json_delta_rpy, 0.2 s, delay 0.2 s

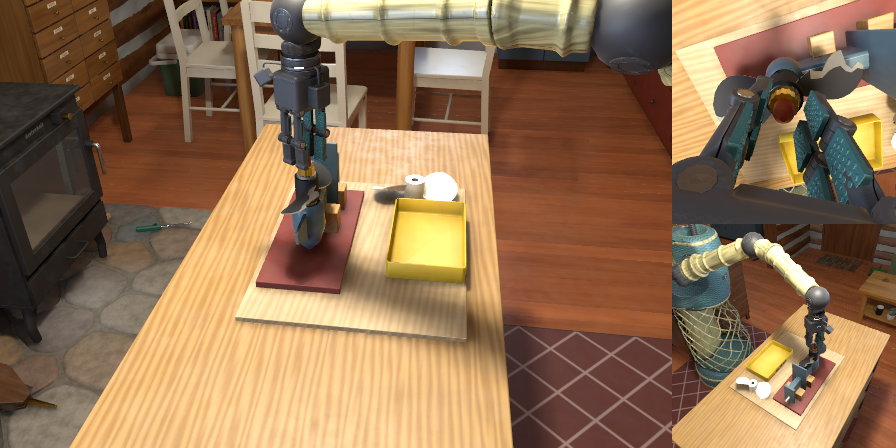R 923 -521 222, 0 1 -100, -77 -64 -1, 32. Camera 1005 481 720, -11 -83 -54, -99 14 -2

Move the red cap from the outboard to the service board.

{"arm": {"position": {"x": 0.2, "y": -0.4, "z": -0.3}}}
